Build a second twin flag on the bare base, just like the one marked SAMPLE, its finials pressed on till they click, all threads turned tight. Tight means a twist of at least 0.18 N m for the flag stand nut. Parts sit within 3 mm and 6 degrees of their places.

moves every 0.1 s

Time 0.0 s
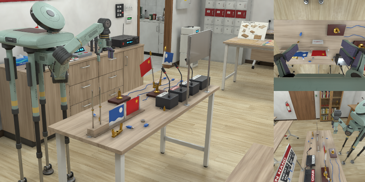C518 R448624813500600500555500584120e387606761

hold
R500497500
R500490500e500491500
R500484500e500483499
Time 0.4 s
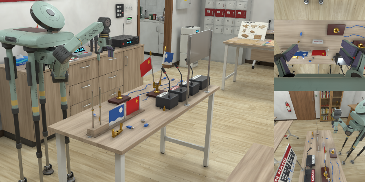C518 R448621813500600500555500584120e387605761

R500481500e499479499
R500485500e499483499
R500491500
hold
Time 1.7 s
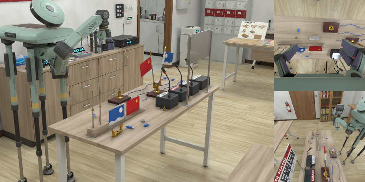C518 R450609816509600503551493586120e389598762

R507468516504495487500e511501503
R506461518506494484500e513502504
R504456519508494483500e515502505
R501450520510493482500e518503506
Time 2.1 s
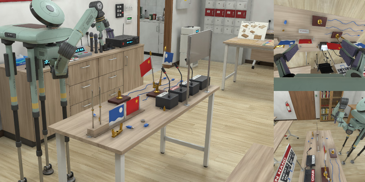C518 R452592824531594514539474588120e395599764

R497445519511492481500e520503507
R493441516514492480500e520503508
R489437512517492480500e521504509
R485437506519491481500e523505510
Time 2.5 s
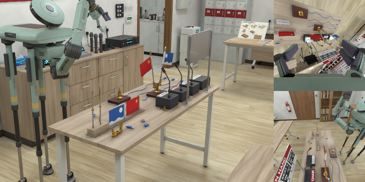C518 R448566830553576538518447583120e403600767

R482437499522491482500e524506511
R480439492524490484500e524506512
R476443487525488486500e525506514
R469449487525484489500e525505517
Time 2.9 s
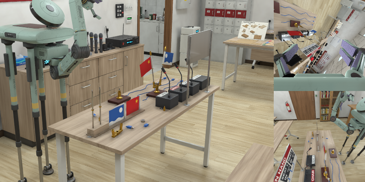C518 R438540826557544569491420559120e413602773

R458458490524480492500e525503520
R449465491523476494500e525501524
R444472486522472495500e525500527
R447480477520471496500e524500529
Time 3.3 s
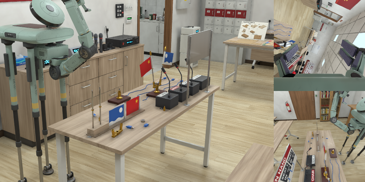C518 R416526820529513595468408522120e424602782

R455487469519470497500e522500529
R464494464517470498500e520501529
R472500458517470499500e519501530
R481505455515470499500e517500531
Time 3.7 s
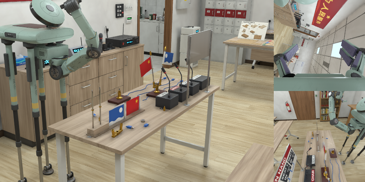C518 R402525804487487598465408483120e432603794

R491510456514472500500e515500529
R498513458512473500500e513501528
R504516461511474500500e511501527
R510517465510476500500e509500526
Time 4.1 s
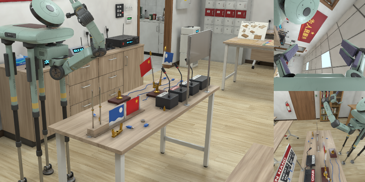C518 R402531786452470582477414455120e438603806

R513517470509479500500e508501523
R515517474507482500500e506500520
R515517479506484500500e505500518
R514514484505487500500e503500515
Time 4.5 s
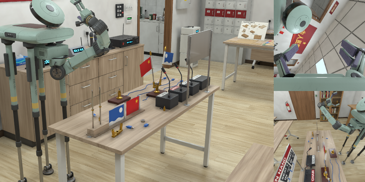C518 R409538776433462564491419442120e441603815

R512512488504489500500e503501512
R509508492502493500500e501500508
R505505496501496500500
R502502498
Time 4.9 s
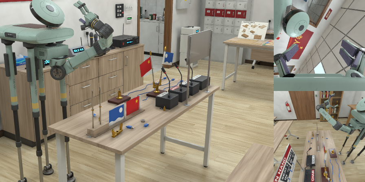C518 R412541773427460556497421439120e441604819

hold
hold
R500505497500500499460e503507498
R502513493500499499460e508517493
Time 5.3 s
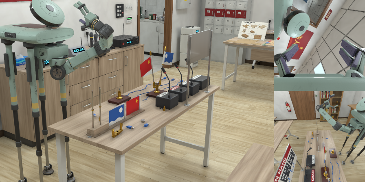C518 R412542772427460556496421439118e442605818

R505525487499496498460e513528488
R506535481497493496460e514536485
R507544475495486492460e513538485
R508550472493479487460e511536489
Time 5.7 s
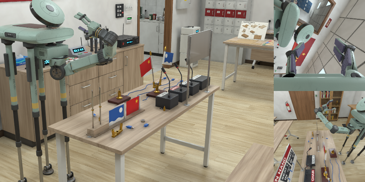C518 R415559763416470545498418443085e447619813

R510551472493474483460e508522502
R512547473493472481465e504504517
R514546474495471479500
R516546474497471479500
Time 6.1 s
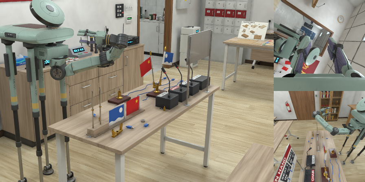C518 R420579751400498509497414449049e450624817

R520544476499471479500
R524543476502471479500
R528541477504471479500
R531539479506471480500e493480536
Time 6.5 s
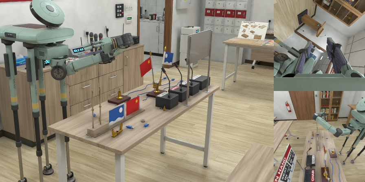C518 R431597741409527469494417444046e450620831

R535538480508470480500e493483533
R538536482510471481500e495492525
R540535483512471482500e496494518
R540533484514471484500e496494513
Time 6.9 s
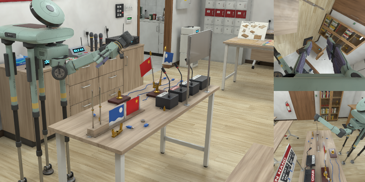C518 R447613733439555443500429430046e448616841

R540534484515470486500e498497507
R538534484516471487500e499498499
R536537483518471489500e500498491
R531538482518471491500e501499483
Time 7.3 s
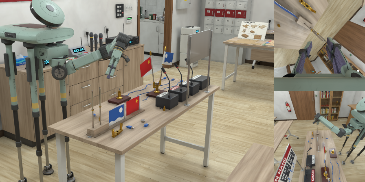C518 R463628726475577442522446419046e448615841

R527541481519471493500e501500475
R524544481520470495500e501500466
R518544480520471497500e499499459
R513546479521471499500e498506451
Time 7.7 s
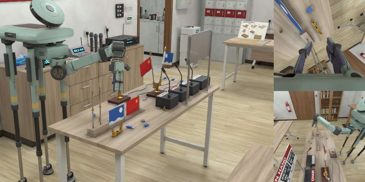C518 R473647718501593462554468422046e449616827

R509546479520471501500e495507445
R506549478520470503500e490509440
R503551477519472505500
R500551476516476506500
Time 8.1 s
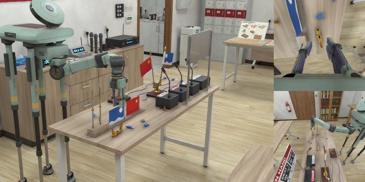C518 R476668708504600491583492444046e445621801

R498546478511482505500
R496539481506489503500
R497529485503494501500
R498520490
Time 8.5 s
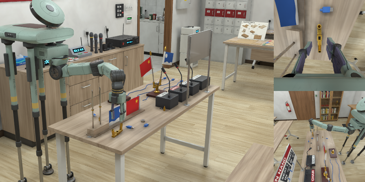C518 R475684701500600500590500457046e439631784

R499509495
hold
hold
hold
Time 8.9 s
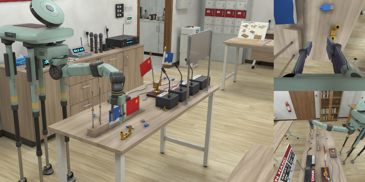C518 R475685700500600500590500457046e438632783

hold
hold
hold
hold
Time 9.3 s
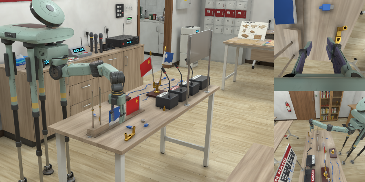C518 R475685700500600500590500457046e438632783

R495498496
R490496492
R487494490
R488495491
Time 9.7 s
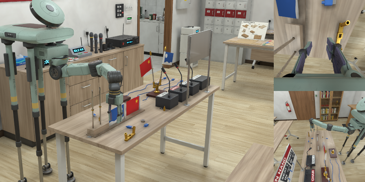C518 R471683697500600500590500457046e437631781

R493497495
hold
hold
hold
B500498502
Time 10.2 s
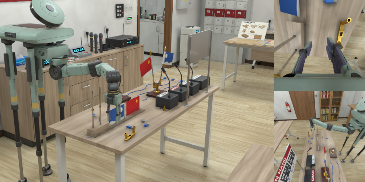C518 R469683696500600500590500457046e436631780

B501494509
B503487518
B505480528
B507474536
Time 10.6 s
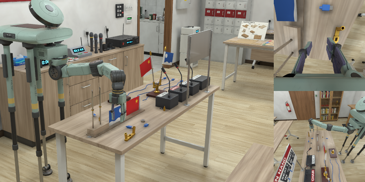C518 R477683700500600500593500462046e438631781

B509469544
B510465550
B511462554
B511460557
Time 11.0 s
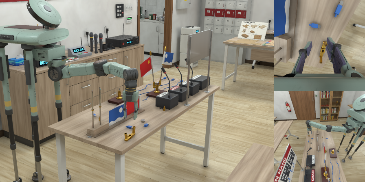C518 R496683710500600500597500477046e445631785

B511460557
B511460556
B511462553
B510465550
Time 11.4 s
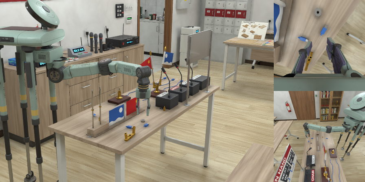C518 R514683725500600500600500493046e451631790

B509470544
B507475537
B505480528
B503486519
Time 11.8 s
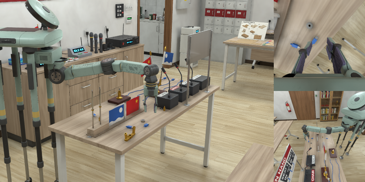C518 R524683736500600500600500503046e455631794

B501493509
hold
hold
hold
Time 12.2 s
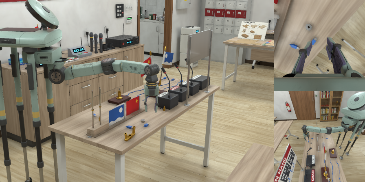C518 R524683737500600500600500504046e456631795

hold
R497501496
R492501490500501500500
R485502480500504500500
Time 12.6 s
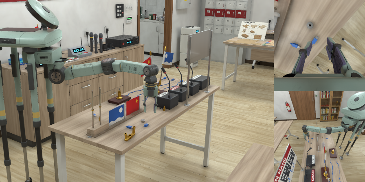C518 R522683734500600500600500503046e456631795

R478502472500508500500
R471502464500512500500
R468501459500515500500
R466501456500516500500
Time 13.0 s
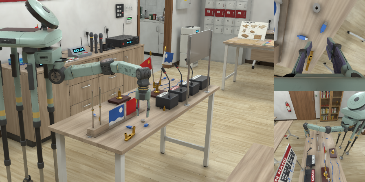C518 R510684718501600500599499484046e455630790

R464501456500517501500
R464501456500517501500
R465501458500516500500
R468502462499513500500
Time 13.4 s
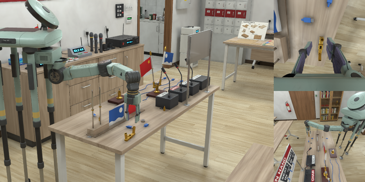C518 R494684699500600500592500461046e452630780

R474502469499510500500
R483502479
R489502487500502500500
R495501494
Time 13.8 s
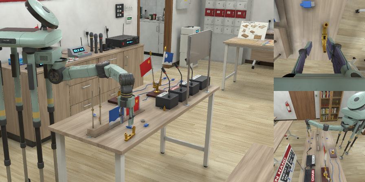C518 R488685691501600500589500455046e450631773

hold
R500500500
hold
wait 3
R505504498
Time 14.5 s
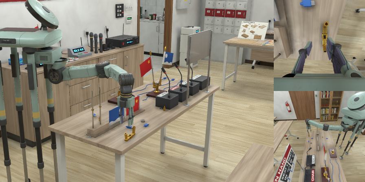C518 R488685691500600500589500455046e449631773

R510509496500499501500
R513517495
R513524496500499500500
R509530497
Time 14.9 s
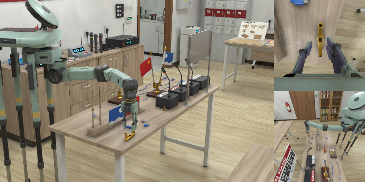C518 R493694689499600500590501456046e448636767

R503531498
R500526500
R500518501
R500509500
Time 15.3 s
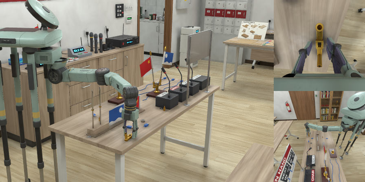C518 R493704689499600500590501456046e449641767

hold
R500500500
hold
R500500500500500500464
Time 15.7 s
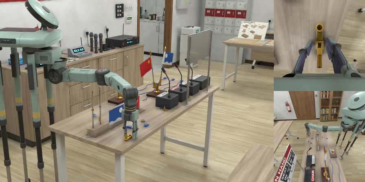C518 R493704689500600500590500456046e449641768

hold
hold
hold
hold
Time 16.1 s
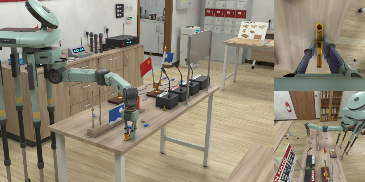C518 R493704689500600500590500456022e449641767

hold
hold
hold
hold
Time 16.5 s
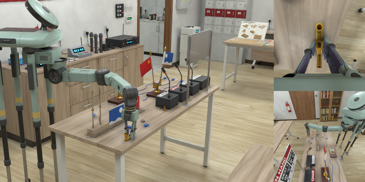C518 R493704689500600500590500456022e449641767

hold
R500493500
R500487500
R500480502
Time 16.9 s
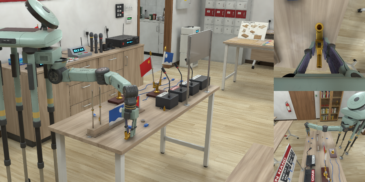C518 R493700689500600500590500456022e449640767

R499477506
R498474519
R496473532
R494472544500501501500
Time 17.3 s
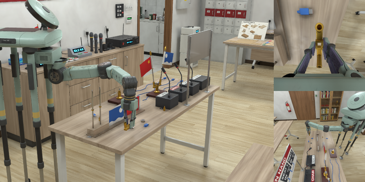C518 R492689698500600500590499456022e452633777

R493471552
R493471556500502501500
R493473555501502501500
R493475556501502501500
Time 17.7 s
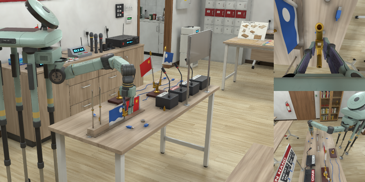C518 R489678722501600500588499453022e455624802

R494476558501502501500
R494477558500502501500
R494479559501502501500e488492554
R493483558501502501500
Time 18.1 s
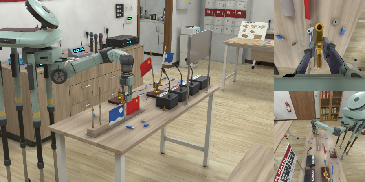C518 R486668746501600500587499451022e451618826

R493487560501502501500
R491491562500502501500
R489495561500502501500
R489499559501502501500
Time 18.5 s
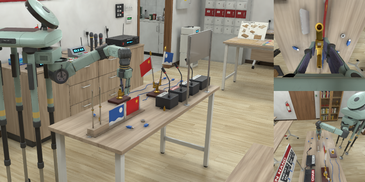C518 R482665772501600500586499448022e441617849

R488502560501502501500e471508548
R486505560500502501500
R484506561500502501500
R484506559501502501500
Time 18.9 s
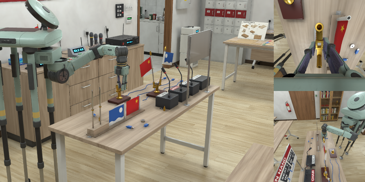C518 R476667798500600500584500446022e427621869

R484507559501502501500
R483508560500502500500e457517536
R483508559500502500500e454515533
R483507557500502501500e450499525
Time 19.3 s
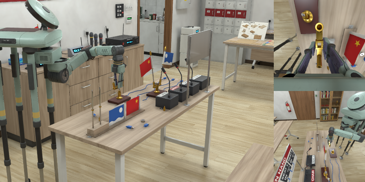C518 R468671823500600500582500443022e408627885

R483507558501502501500e449497521
R484506550
R487505541
R491503531
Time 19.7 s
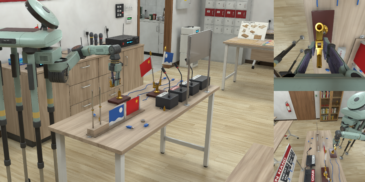C518 R462673843500600500581500442022e389628892

R493502523
R497501512
hold
hold
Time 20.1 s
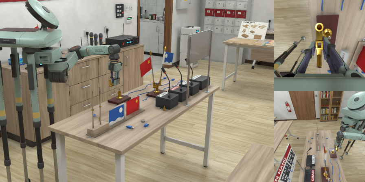C518 R461674848500600500581501442022e385629894

R500499499
hold
hold
hold
R505501498
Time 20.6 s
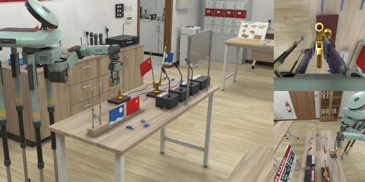C518 R461674847500600500581501442022e385629894

R511502496500499500500
R517504493500498500500
R521505492500498499500
R517507494499498499500
